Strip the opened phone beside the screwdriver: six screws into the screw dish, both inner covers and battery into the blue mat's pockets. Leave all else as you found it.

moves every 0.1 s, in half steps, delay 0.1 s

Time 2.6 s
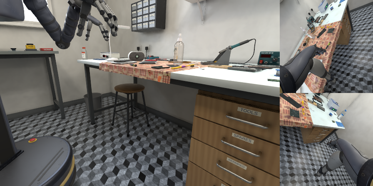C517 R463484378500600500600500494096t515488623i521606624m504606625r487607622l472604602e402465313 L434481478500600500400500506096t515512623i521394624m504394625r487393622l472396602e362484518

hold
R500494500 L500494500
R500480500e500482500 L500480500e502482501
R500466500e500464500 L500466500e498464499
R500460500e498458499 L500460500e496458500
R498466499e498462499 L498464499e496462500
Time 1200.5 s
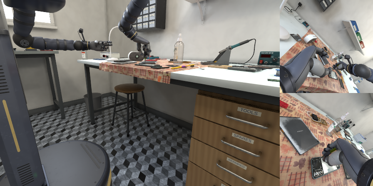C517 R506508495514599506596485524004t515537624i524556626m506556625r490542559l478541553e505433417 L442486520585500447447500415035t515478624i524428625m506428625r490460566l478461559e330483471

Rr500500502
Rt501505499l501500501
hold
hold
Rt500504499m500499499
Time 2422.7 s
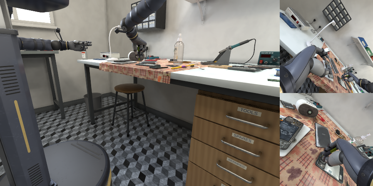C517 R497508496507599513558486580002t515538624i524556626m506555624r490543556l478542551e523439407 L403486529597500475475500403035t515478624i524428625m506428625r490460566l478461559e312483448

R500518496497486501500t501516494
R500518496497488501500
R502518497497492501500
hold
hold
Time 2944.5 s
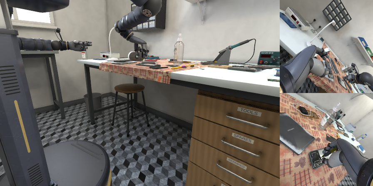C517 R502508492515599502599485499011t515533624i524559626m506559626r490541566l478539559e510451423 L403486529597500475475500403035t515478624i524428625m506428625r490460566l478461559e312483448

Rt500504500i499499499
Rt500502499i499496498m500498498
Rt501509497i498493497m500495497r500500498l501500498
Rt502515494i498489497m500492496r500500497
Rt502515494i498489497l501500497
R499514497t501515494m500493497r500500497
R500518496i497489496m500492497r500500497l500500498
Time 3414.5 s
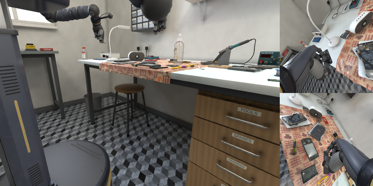C517 R521478466500600500520500598001t517535606i518560608m507543574r490540566l478539560e511465371 L427485534500600504506504400006t517467606i518439608m507455562r490457556l478458551e349440520

hold
B500500499
B500500495
B500500489
B500500482
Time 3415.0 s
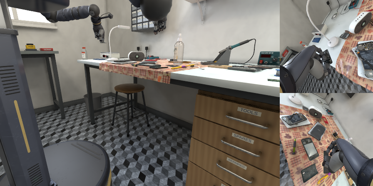C517 R521478465500600500521500598001t517535606i518560608m507543574r490540566l478539560e510465371 L429485533500600504505504400006t517467606i518439608m507455562r490457556l478458551e350440520

B500500476
R501500498 L501500498 B500500471
B500500466
L501500498 B500500461
B500500455
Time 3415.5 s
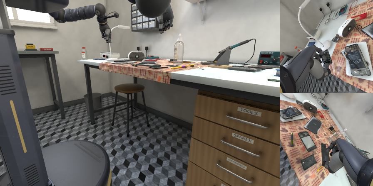C517 R528478450500600500531500595001t517535606i518560608m507543574r490540566l478539560e507465359 L443485528500600504494504400006t517467606i518439608m507455562r490457556l478458551e362440524

R501500498 B500500451
B500500446
L501500498 B500500442
B500500438
B500500434
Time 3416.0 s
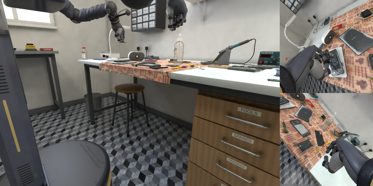C517 R536478421500600500550500587001t517535606i518560608m507543574r490540566l478539560e497465337 L469485515501600504474504404006t517467606i518439608m507455562r490457556l478458551e387441527

B500500430
R499500497 B500500427
B500500425
B500500423
B500500420
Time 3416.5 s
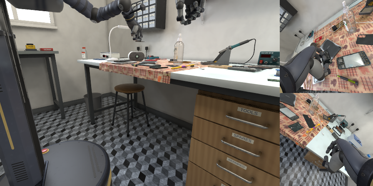C517 R536478380500600500572500569001t517535606i518560608m507543574r490540566l478539560e476465311 L498485489502600504448504414006t517467606i518439608m507455562r490457556l478458551e422441523

B499500418
B499500417
R498498499 B500500417
B500500416
B500500416
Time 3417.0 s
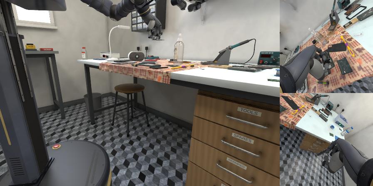C517 R523478335500600500590500543001t517535606i518560608m507543574r490540566l478539560e444465288 L521485451503600503424504435006t517467606i518439608m507455562r490457556l478458551e460441508

L500500500 B500500416
B500500417
B500500419
B500500420
B500500422
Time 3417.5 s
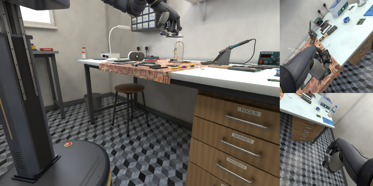C517 R496478297500600500599500513001t517535606i518560608m507543574r490540566l478539560e407465277 L531485407504600502408504462006t517467606i518439608m507455562r490457556l478458551e491441480

B500500425
B500500428
B500500430
B500500434
Lt501494497i501506498 B500500438
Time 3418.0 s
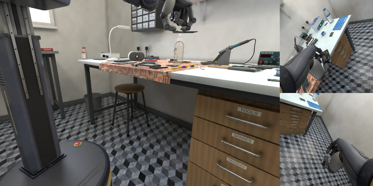C517 R463478272500600500599500484001t517535606i518560608m507543574r490540566l478539560e371465278 L528485368504600500401504490006t517467606i518439608m507455562r490457556l478458551e510441448

R502500501 B500500443
B500500447
B500500451
B500500456
B500500461
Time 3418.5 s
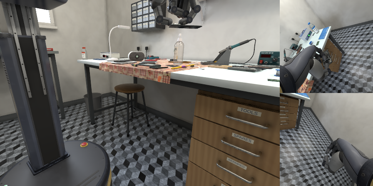C517 R436478260500600500593500464001t517535606i518560608m507543574r490540566l478539560e346465285 L518485340504600500401504511005t518467606i518439609m507455562r490457556l478458551e518441421

L501498503 B500500467
B500500472
R503498502 L502500501 B500500478
B500500483
R502500501 L501500503 B500500489
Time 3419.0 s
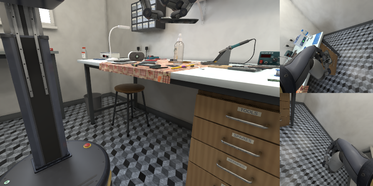C517 R420478256500600500589500454001t517535606i518560608m507543574r490540566l478539560e333465291 L511485326504600499402504522005t518467606i518439609m507455562r490457556l478458551e520440406

L501500503 B500500495
B502500499
Li501507496 B508500500
B515500501
B523500501
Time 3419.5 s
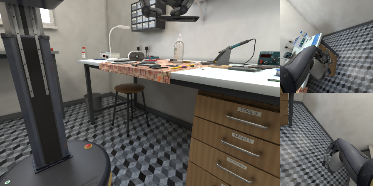C517 R419478254500600500588500452001t517535606i518560608m507543574r490540566l478539560e331465292 L511485324504600499403505523005t518467606i518439609m507455562r490457556l478458551e521441402

B530500501
B536500501
B542500501
B548500500
B553500500
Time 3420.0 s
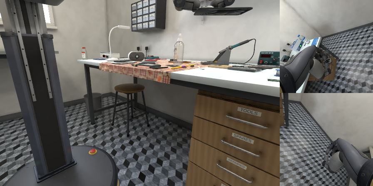C517 R432478239500600500588500453001t517535606i518560608m507543574r490540566l478539560e343465278 L524485309504600499403504523005t518467606i518439609m507455562r490457556l478458551e533441390

B557500500
B561500501
B565500501
B567500500
B569500500
